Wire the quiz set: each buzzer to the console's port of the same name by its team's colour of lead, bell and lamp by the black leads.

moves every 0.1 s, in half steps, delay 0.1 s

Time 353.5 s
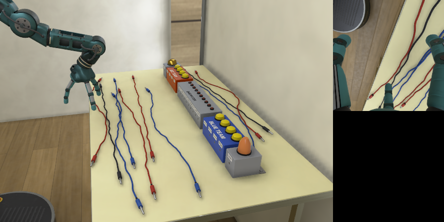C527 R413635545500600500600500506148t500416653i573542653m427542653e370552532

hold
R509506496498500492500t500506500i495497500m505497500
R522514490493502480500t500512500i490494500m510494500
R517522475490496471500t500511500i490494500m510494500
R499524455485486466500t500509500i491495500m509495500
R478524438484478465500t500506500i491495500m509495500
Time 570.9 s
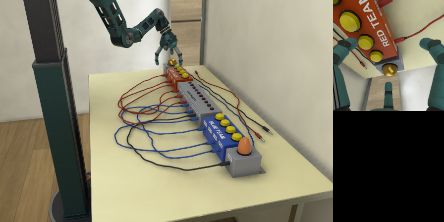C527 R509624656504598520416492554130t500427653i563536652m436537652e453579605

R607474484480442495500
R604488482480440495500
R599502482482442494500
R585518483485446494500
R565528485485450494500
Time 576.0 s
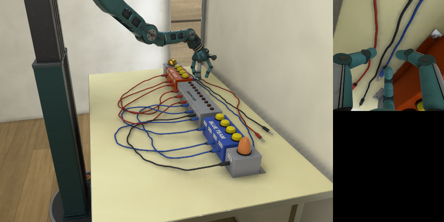C527 R546648652503600497404503472038t500467652i521512652m478513652e475579610

R498498508502496501500t500507498i488493496m510494496
R495496509501496503500t500502500i499499500m502499500
R496496507500496500500t500504499i496498499m504498499
R496498507500496500500t500513496i489493494m512493494
R496498507500496500500t500500501i502501501m499501501
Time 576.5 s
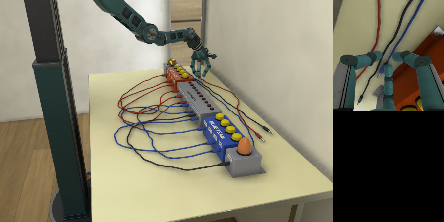C527 R545648654503600497405502469024t500477652i516509651m484509651e475579610

R498496508502496501500t500498501i505503502m495503502
R498498508502496501500t500494503
R498498508500496500500t500498501
R496496507500496500500
R496496507500496500500
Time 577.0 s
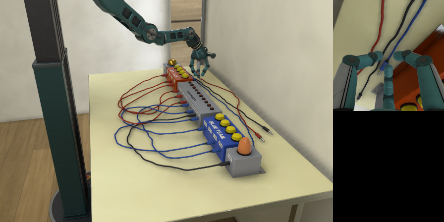C527 R544647656503600498406502465026t500478653i518510652m481511652e474579611

R496498507501496503500
R498498508501496503500
R498498508502496501500
R496498507500496500500
R496498507500496500500
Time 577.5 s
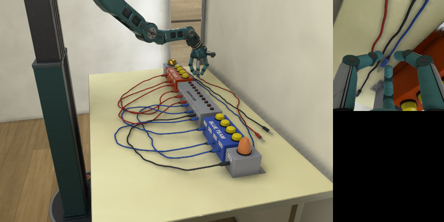C527 R543646658502600499408501462027t500478653i518511652m481511652e475578612

R496496507500496500500
R496496507502494501500
R496498507
R498498508500496500500
R497496510500496500500
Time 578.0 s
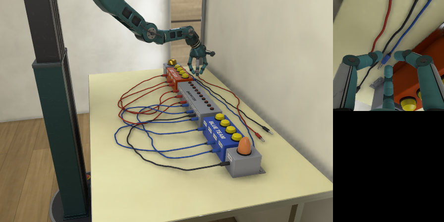C527 R542646660501600499409501458027t500478653i518511652m481511652e474578612

R495496509502496501500
R496498507502496501500
R496498507500496500500
R498496508500496500500
R498496508500496500500
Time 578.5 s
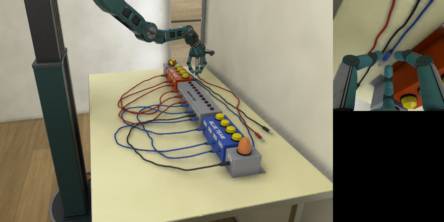C527 R541645662501600500411501455027t500478653i518511652m481511652e474578613

R498498508501496503500
R496498507501496503500
hold
hold
hold
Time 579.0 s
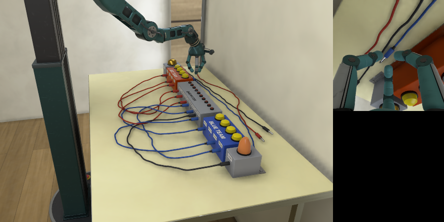C527 R540644664500600500412500452027t500478653i518511652m481511652e475577613

R491524492501514498500
R483546485501528498500
R484550488500522500500
R495536497
R500526500
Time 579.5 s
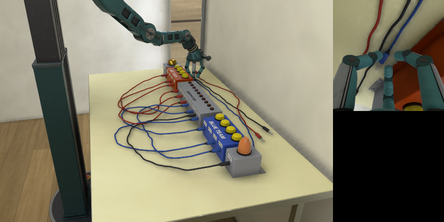C527 R538652662500600500407500464027t500478653i518511652m481511652e473579613

R500518500
R500508500
hold
hold
Rt500504500i496498500m504498500
hold
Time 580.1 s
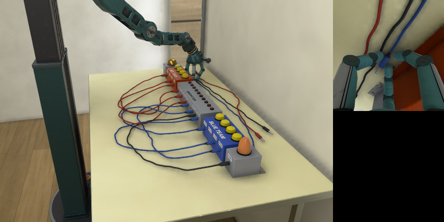C527 R538655662501600500407501464026t500479652i518511652m481511652e474577614

Rm504498500
Rt500504500i496498500m504498500
Rt500504500i496498500m504498500
Rt500504500i496498500m504498500
Rt500499500i496498500m505497500
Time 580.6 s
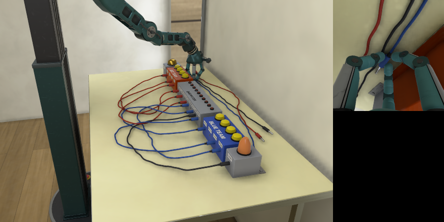C527 R538655662501600501407501464016t500483652i513508652m486508653e474577614

Rt500499500i496498500m505497500
Ri496498500m506497499
Ri496497500m507496499
Rt500506498i493496496m510494495
Rt500507497i492496495m510494494
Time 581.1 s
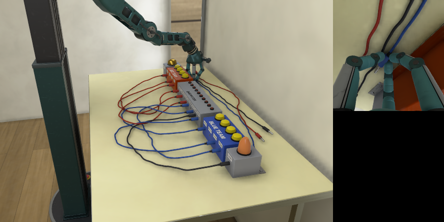C527 R538655662501600500407501464010t500483653i509505653m489506654e474577614

Rt500508497
hold
hold
R498488492499502502500
R500468481
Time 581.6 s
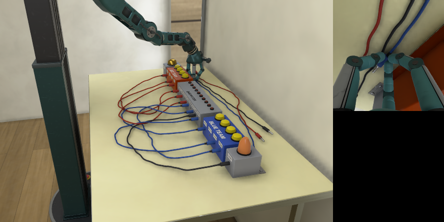C527 R538655662501600501407501464006t500483652i507504652m492505652e474577614

R503440472498504499500
R503420460499506497500
R503402448499508497500
R501394443499510497500
R498392436499514497500
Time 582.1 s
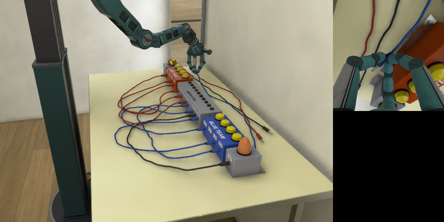C527 R538639654503600500405502468006t500483653i507504652m492504652e469585607

R495394430499516497500
R489400424499520497500
R485406416499522495500
R477414410499526495500
R469424403500530493500
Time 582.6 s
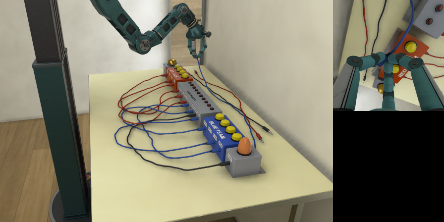C527 R536610633508600500401508485006t500483653i507504652m492504652e467590599

R462440396500536493500
R455456392500540493500
R447472389499544495500
R443486389497546493500
R440502390497550493500
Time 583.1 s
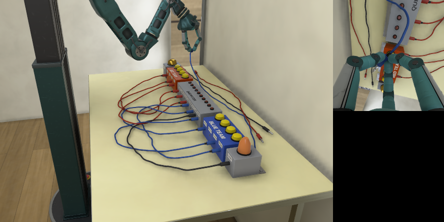C527 R524597605514599497403515519006t500483653i507504652m492504652e462596591

R439514392497552493500
R438526393498554496500
R437536398498556499500
R441554404500558500500
R447572417502560504500
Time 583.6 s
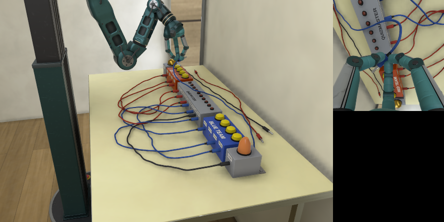C527 R508603578515598490423519561006t500483653i507504652m492504652e446603579

R459594443506558506500
R473612470509552508500
R490620501511542509500
R501618522513532510500
R508600533512520507500
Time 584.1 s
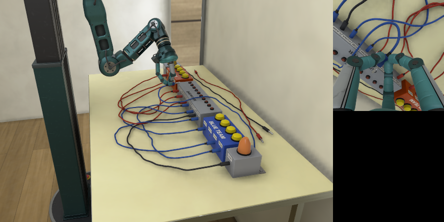C527 R500630569505600493457508590006t500483653i507504651m492504652e433605574

R509580531511514504500
R509560528508510502500
R507544523506506501500
R505524512
R502508504
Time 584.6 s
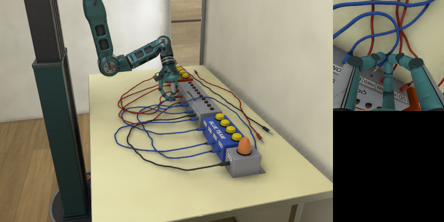C527 R502647576500600500467500594006t500483653i507504651m492504652e434605575

hold
hold
hold
hold
hold
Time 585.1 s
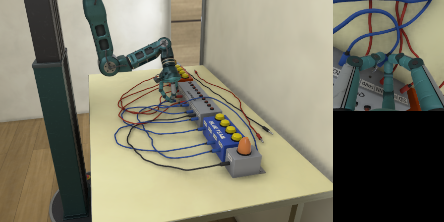C527 R502648576501600501467500594006t500483653i507504651m492504652e434605575

hold
R508496502500498500500
R513494505501494498500
R518496506
R516498505
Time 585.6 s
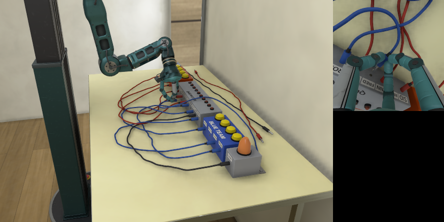C527 R504647577501600501464500593006t500483653i507504651m492504652e435605575

R517500503
R514500504
hold
R504500500
hold
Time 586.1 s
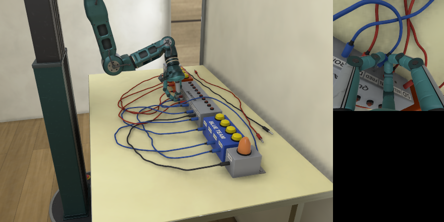C527 R507647578501600501464500593006t500483653i507504651m492504652e438605576

R500500500
hold
R500500500499500497500
R504500500502500489500
R508502502505500480500
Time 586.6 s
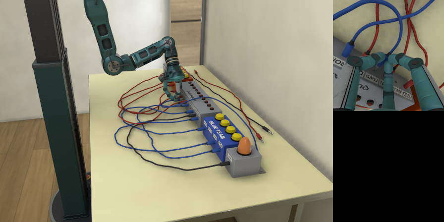C527 R507647578503600501464500593006t500483653i507504651m492504652e437605575

R511500504507500472500
R516498505507500469500
R520496505507500472500
R526496506505500475500i492495496
R530496508504500481500
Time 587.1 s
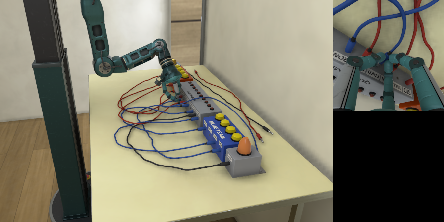C527 R509647578522597506465503593006t500484652i509505652m494504651e428606573

R527496509503500488500i492496496
R523496509
R521496508m502499499
R522498506500500500500
R523500504500500504500
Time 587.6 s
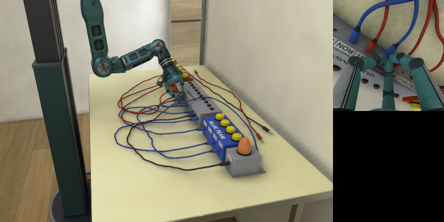C527 R513646580531595507465505593000t500487651i509505653m499501649e428606573

R521502503499500506500
R520504502t500503499
hold
Rt500504499i490494495m500500499
R506504501499500502500t500505498i489494494m501499499
